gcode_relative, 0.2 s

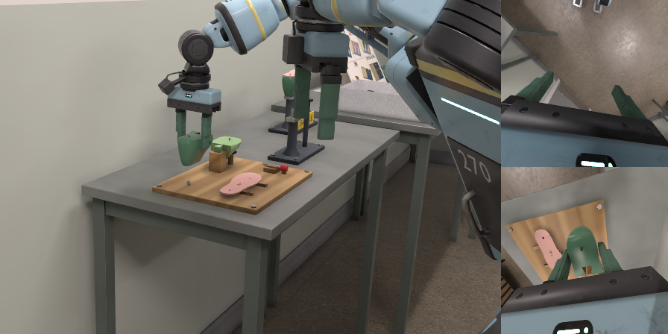R 527 -518 101, 0 -1 -100, 79 -61 1, 50. L 430 46 282, 0 0 -100, 0 100 0, 110. Base. Camera 693 882 478, -20 -93 -29, -98 20 5

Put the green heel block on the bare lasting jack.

T1 G91 G1 X-16.3 Y-12.8 Z29.3 A0.0 B0.0 C0.0 S40.2
